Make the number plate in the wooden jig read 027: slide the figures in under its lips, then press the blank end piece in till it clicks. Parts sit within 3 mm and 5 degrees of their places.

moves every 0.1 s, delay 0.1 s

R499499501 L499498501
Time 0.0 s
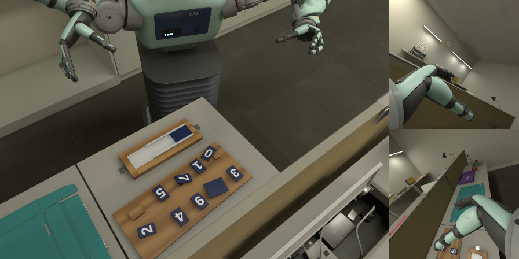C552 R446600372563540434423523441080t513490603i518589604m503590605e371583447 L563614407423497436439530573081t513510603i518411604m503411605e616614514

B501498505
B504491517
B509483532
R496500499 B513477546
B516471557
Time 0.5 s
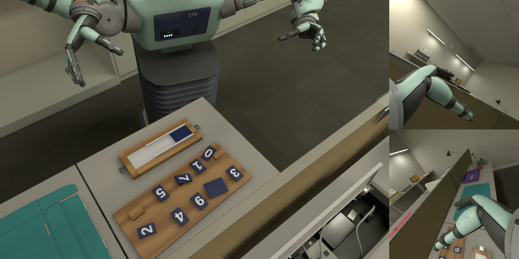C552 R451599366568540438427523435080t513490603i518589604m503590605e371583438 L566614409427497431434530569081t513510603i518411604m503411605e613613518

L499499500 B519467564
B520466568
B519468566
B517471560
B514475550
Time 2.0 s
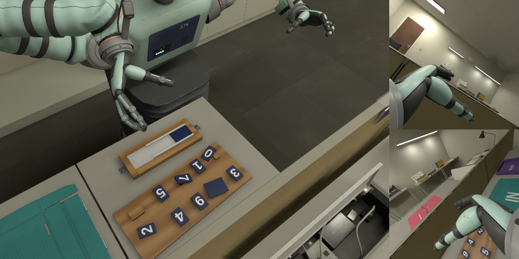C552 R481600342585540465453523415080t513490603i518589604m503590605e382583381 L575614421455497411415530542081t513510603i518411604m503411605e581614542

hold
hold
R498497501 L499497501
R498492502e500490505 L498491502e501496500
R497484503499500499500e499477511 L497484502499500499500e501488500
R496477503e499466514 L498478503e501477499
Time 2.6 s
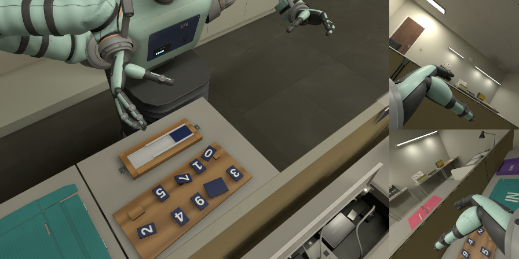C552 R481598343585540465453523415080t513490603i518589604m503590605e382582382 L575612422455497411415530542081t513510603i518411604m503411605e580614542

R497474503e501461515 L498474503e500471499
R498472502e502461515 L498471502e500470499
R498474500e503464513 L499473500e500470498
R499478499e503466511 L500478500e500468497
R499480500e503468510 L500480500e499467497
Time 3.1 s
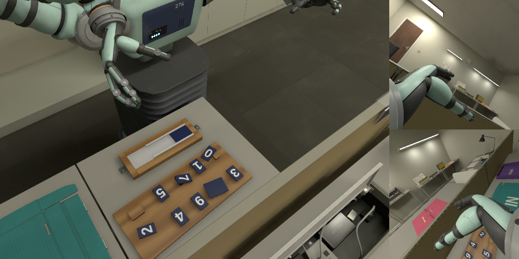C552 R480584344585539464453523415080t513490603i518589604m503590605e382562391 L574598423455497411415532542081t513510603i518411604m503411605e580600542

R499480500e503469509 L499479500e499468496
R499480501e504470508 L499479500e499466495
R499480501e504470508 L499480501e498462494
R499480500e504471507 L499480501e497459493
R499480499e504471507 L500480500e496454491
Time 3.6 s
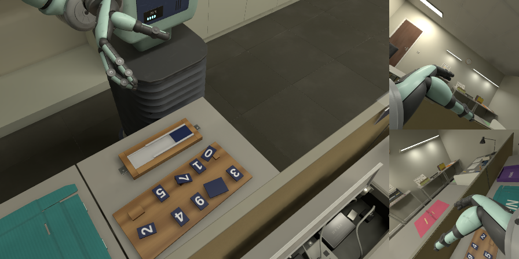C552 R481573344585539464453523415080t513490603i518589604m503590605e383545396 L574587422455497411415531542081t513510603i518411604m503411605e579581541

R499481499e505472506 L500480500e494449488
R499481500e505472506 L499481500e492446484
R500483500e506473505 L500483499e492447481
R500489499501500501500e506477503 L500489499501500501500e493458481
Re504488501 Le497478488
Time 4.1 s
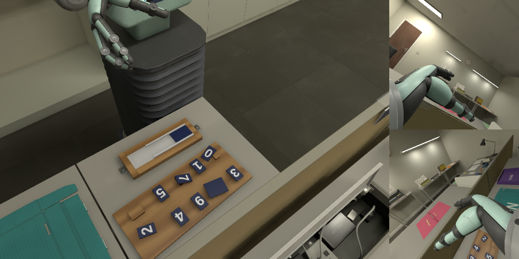C552 R481563343585539464453523415080t513490603i518589604m503590605e386529400 L575577422455497411415532542081t513510603i518411604m503411605e576554534

R499499500
hold
L499497500
R499497501
hold
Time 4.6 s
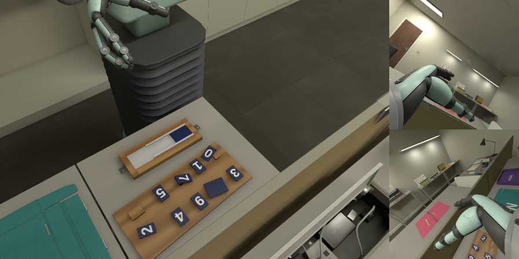C552 R481563342584541465453523415080t513490603i518589604m503590605e387526400 L575577421455497411415530543081t513510603i518411604m503411605e575548531

Ri499500500m500496500
Ri498500500m500476497
Ri496500500m501455480
Ri496500500m501456466
Rm501474463
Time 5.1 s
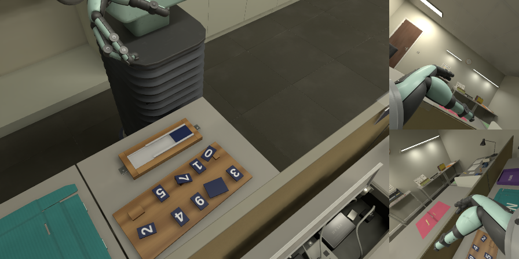C552 R481563342584540465453523415074t513490603i516589604m504563600e387526400 L575577421455497411415530542081t513510603i518411604m503411605e575548531

Rm501491480
hold
Rm500499495
hold
R498499500502501498500
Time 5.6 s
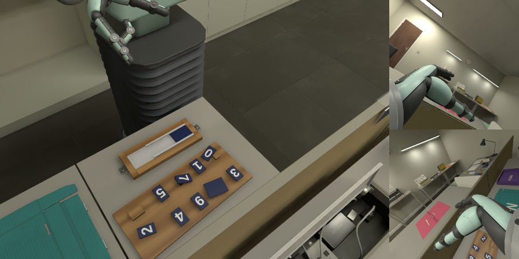C552 R481563342584540465453523415060t513490603i513588604m505537566e387526400 L575577421455497411415530542081t513510603i518411604m503411605e575549531

R494503498506502494500m500500499e495504498
R490507495513504488500e490507497
R486512493521507482500e486512494
R484517492529510475500e482518491
R485521492536512468500e479524489
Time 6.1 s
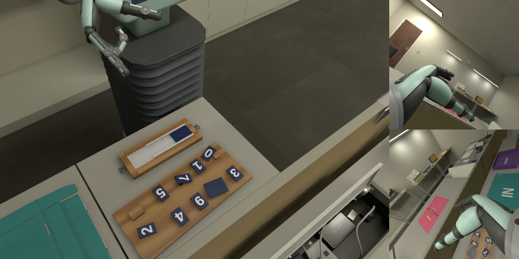C552 R478566340589532466454548425060t513489603i513588604m505537562e382530398 L575577422455497411415530543081t513510603i518411604m503411605e575548531

R488524492542514463500e478529486
R492526493548517458500e478535483
R497527494555520454500e481540480
R503528494561521452500e485545478
R509530493565523451500e491550475
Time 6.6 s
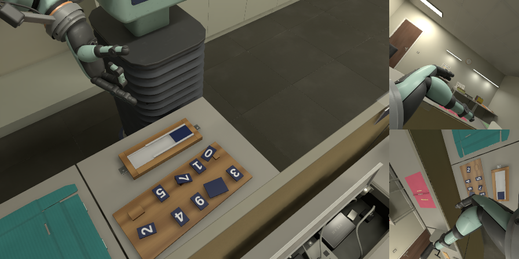C552 R473579335587497450505600504060t513489603i513588604m505537562e371547390 L575577421455497411415530543081t513510603i518411604m503411605e575549531

R514535492569524453500e498555473
R520541493573524457500e505554473
R526549496575524463500
R532557504575524470500
R535564513573523478500
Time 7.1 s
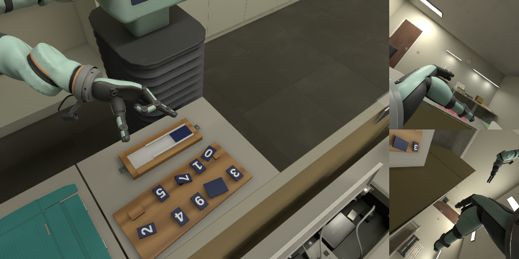C552 R482603330558528424580496560060t513489603i513588604m505537562e371576375 L575577421455497411415530543081t513510603i518411604m503411605e575549531

R536568523569521486500e533542478
R534568534563519493500e536538482
R530565541556518500500e537527484
R524558545549516506500e537520487
R517551546541513509500e534515490
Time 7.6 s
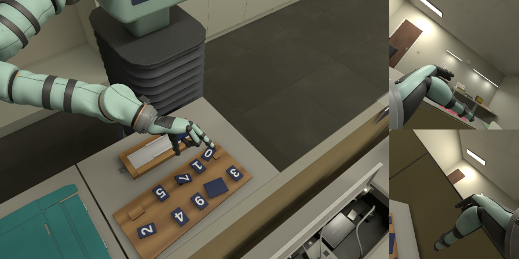C552 R501643345548585479581448474060t513489603i513588604m505537562e390597364 L575577421455497411415530542081t513510603i518411604m503411605e575549531

R511541543532511510500e530510492
R506532535524508510500e525507494
R502521526516505509500e519504496
R500511516509503506500e512501498
R499504507
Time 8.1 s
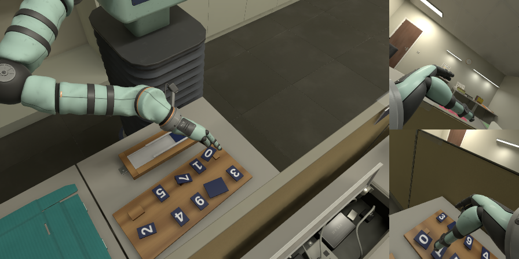C552 R506665367533592523578487439060t513489603i513588604m505537562e404603360 L575577421455497411415530542081t513510603i518411604m503411605e575549531

hold
R499498501500500500500
hold
R500498500t500501501i500498501
R500502500t500507501i500493500
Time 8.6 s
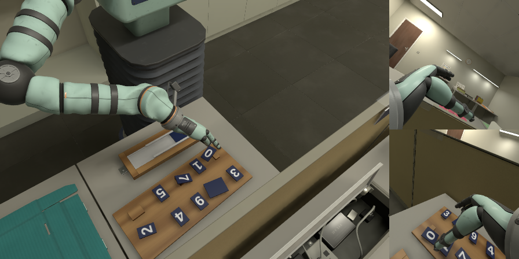C552 R506666369531592525578491438060t513489603i513588604m505537562e406603360 L575577421455497411415530542081t513510603i518411604m503411605e575548531

R499507501t500510499i500488494
R499512500t500512494i500488489
R499516500i500491487
R499518501i500497494
R499518500t497498492i500498496
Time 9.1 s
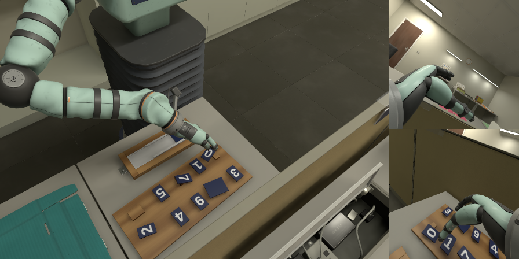C552 R506672369531592525578491438035t516507603i513571595m505537562e406607361 L575577421455497411415530542081t513510603i518411604m503411605e575549531

R499518500
R499518501t499498490
R499516501t499502493
R499514501t500503500i500497500
R499511500t500499500i500501500
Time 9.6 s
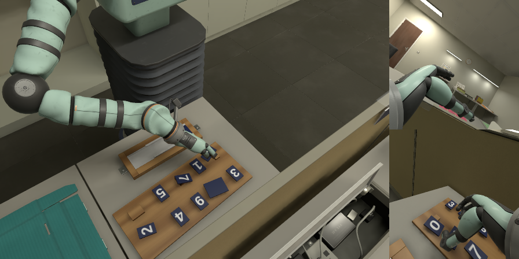C552 R506682369531592525578491438034t513507594i513569591m505537562e407615364 L575577421455497411415530542081t513510603i518411604m503411605e575549531

R499508500t500501497
R499504501
hold
hold
hold
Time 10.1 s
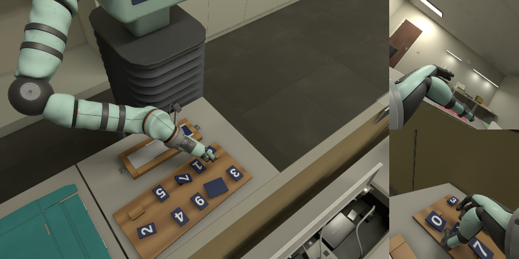C552 R506687369531592525578491438031t513509591i513570591m505537562e407618365 L575577421455497411415530542081t513510603i518411604m503411605e575549531

hold
hold
R499497500
hold
R499498501
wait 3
Re495511507
Re490523514
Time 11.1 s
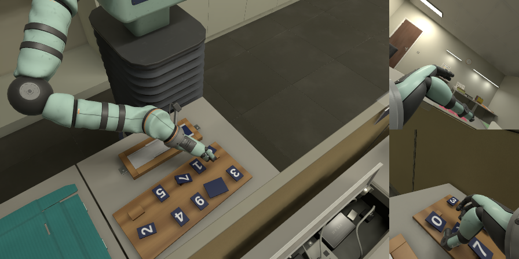C552 R506686369531592525578491438031t513509591i513570591m505537562e407618365 L575577421455497411415530542081t513510603i518411604m503411605e575549531

Re490527518
Re491528521
Re493529525
Re495530527
Re498520518
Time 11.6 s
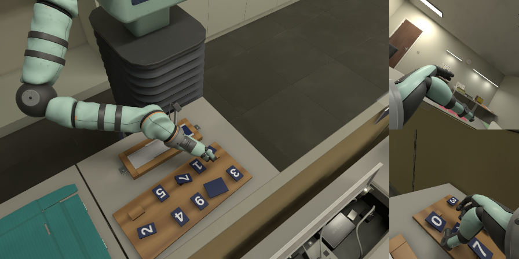C552 R506686369531592526578491438031t513509591i513570591m505537562e402632375 L575577421455497411415530543081t513510603i518411604m503411605e575549531

hold
hold
hold
hold
R503503505501500500500t500504500i500495501
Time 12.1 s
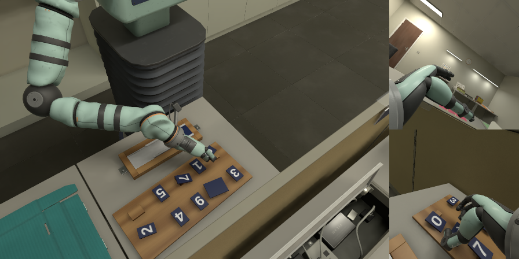C552 R506686369531592525578491438031t513509591i513570591m505537562e401637380 L575577421455497411415530542081t513510603i518411604m503411605e575549531

R506508510502499501500t500505500
R508511512502499501500i500495500
R509513511502500501500t501507499i501493498m500500499
R506512508t500501500i500499500m500500501
R503509505t500504499i501495499m500500499
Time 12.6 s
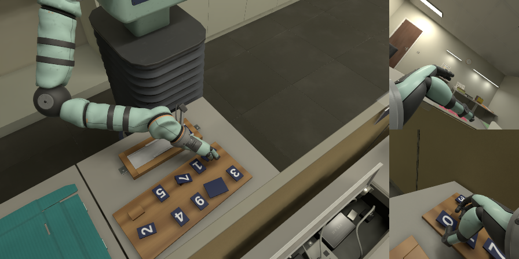C552 R510692374529591529578495438021t513516590i514562591m505537562e406640382 L575577421455497411415530542081t513510603i518411604m503411605e575549531

R501505503t500498500i500502501m500500501
R500502501
R499501501
hold
hold
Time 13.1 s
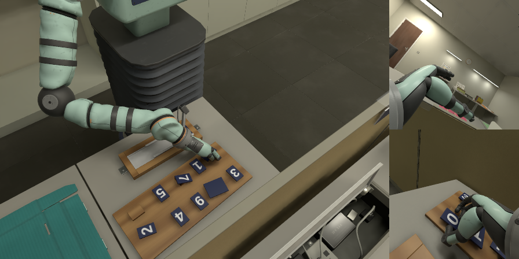C552 R511695375529591529578495438023t513515590i514564592m505537563e407642384 L575577421455497411415530542081t513510603i518411604m503411605e575549531

hold
Rt500505500i500495500
hold
Ri500495500
Ri501495500
Rt501502500i501495500
Rt500498500i500499500
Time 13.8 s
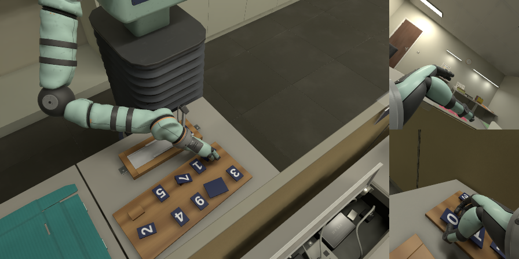C552 R511695375529591529578495438015t513519590i514558592m505537563e407642384 L575577421455497411415530542081t513510603i518411604m503411605e575549531

Rt500501499i500498498m500500498
Rt500502499i500497498m500500497
R499495500t500504499i500496498
R499489500t500504499i501495499m500500497
R496484500500496500500t500505498i501494498
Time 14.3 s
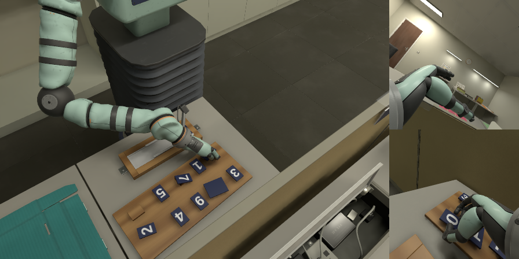C552 R511694375529591529578495438015t514519591i514557591m505537560e407642384 L575577421455497411415530542081t513510603i518411604m503411605e575549531

R489481499499490502500i501493498m500500497
R483484499498486502500
R479492499498484502500
R477497498498483502500m500500498
R475498498498482502500
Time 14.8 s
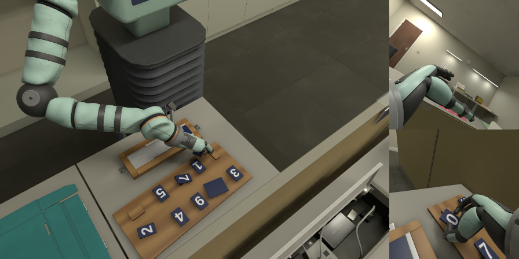C552 R503688375519593531590496457015t514520591i514557592m505537557e402631375 L575577421455497411415530542081t513510603i518411604m503411605e575549531

R475498498497482502500
R476498498497483502500m500500498
R476498499497483502500
R476499499497483502500
R476499499497483501500m500501499
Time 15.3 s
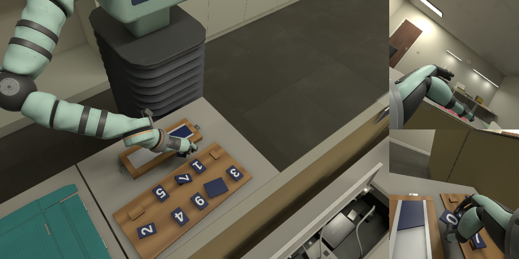C552 R489688374506595530599497489015t514520591i514557592m505537554e398616367 L575577421455497411415530542081t513510603i518411604m503411605e575549531

R476498499497483501500
R476498499497483501500
R475498499497482500500
R476498499497482500500
R476499500497483500500
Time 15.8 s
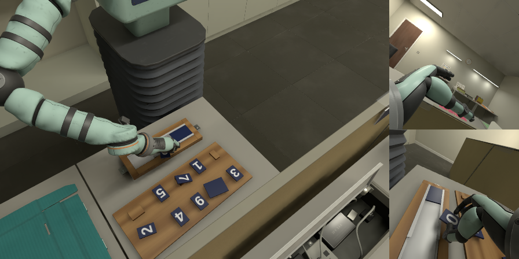C552 R475687372496597524598498522015t514520591i514557592m505538553e392612367 L575577421455497411415530543081t513510603i518411604m503411605e575549531

R476499499496483499500
R476499499496483499500
R477500499497484500500
R479503500498485500500
R483506500498489500500
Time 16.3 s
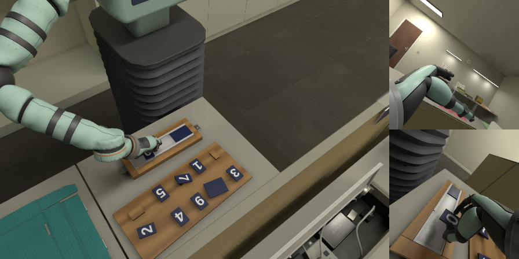C552 R463688371491598515586499551015t514520591i514557592m505538553e387610369 L575577421455497411415530543081t513510603i518411604m503411605e575549531

R487508500498493500500
R491507500
hold
hold
hold
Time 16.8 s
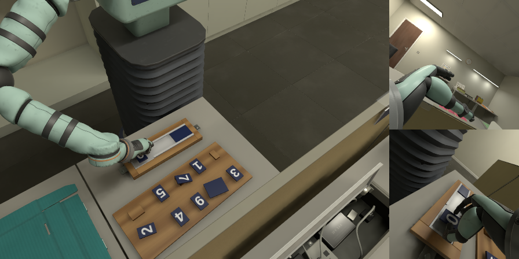C552 R458692371490599513581500559015t514520591i514557592m505538553e386611370 L575577421455497411415530543081t513510603i518411604m503411605e575549531

R500501501
R499504501
R499505501500501500500
R500505501
R500503501
R499502501
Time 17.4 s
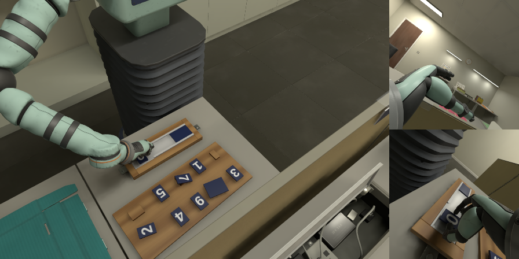C552 R458694371490599513581500558015t514520591i514557592m505538553e386613371 L575577421455497411415530543081t513510603i518411604m503411605e575549531

R499500502
hold
R499500503
R499500503
hold
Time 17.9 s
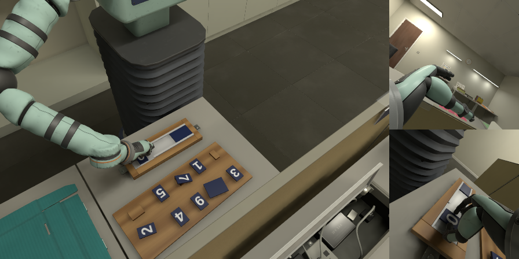C552 R457695372490599513581500558015t514520591i514557592m505538553e386613371 L575577421455497411415530542081t513510603i518411604m503411605e575549531

hold
Rt500502499i501496499
Rt501500500i500499500
R500498501t500499500i500501500
Rt500498500i500502500
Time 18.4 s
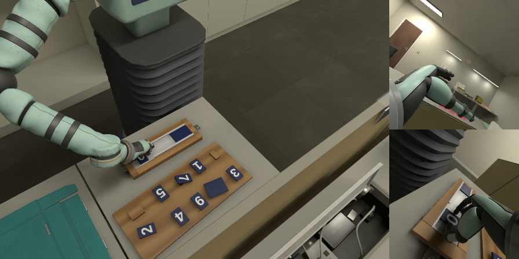C552 R457695372490599513581500558015t514520591i514557592m505538553e386614371 L575577421455497411415530542081t513510603i518411604m503411605e575549531

Rt499497500i499503500
Rt499496500i499506500m500499504
Rm500500505
Ri500503499m500500505
Rm500500505
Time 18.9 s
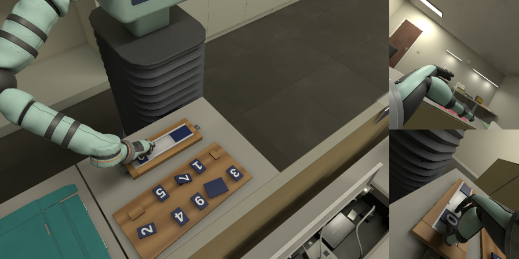C552 R458695372490599513581500558022t513515591i513563592m505537557e386613371 L575577421455497411415530542081t513510603i518411604m503411605e575549531

Rm500499504
Rm500499503
hold
R500498500m500500501
hold
R499498499502500497500
R498498499505500493500
